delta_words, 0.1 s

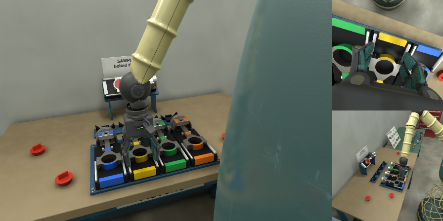R -93 412 563, -1 100 0, -95 -1 -30, 75. Base. Camera 473, -1 41 91, 100 4 0

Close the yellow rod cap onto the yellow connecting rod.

R right 1 down 1 away 1 open 13 B500500500
